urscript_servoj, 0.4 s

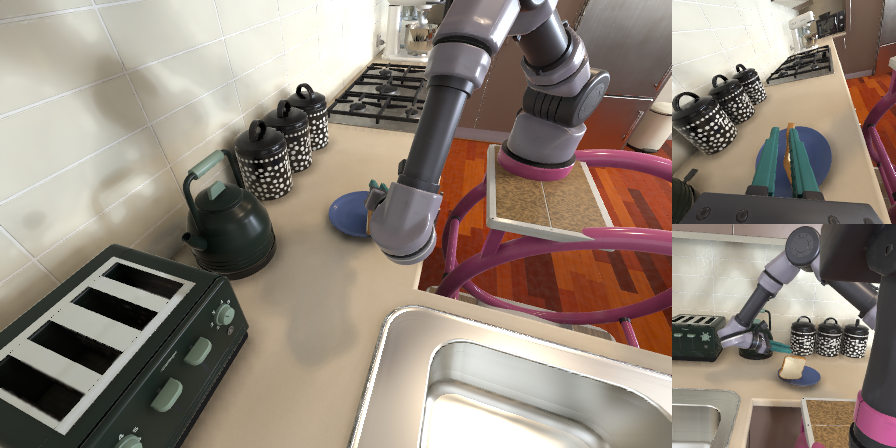R joints -52 50 15 98 -97 124 -38, 584 224 159, 37 -87 -32, -89 -24 -38, 13. Camera 461 789 562, 28 -69 -67, -94 -35 -3
servoj([-0.9155, 0.8800, 0.2532, 1.7185, -1.6861, 2.1711, -0.6652])
rq_move(213)

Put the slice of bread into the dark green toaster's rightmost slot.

servoj([-1.0068, 0.8295, 0.1885, 1.5770, -1.7933, 2.1695, -1.1021])
rq_move(229)
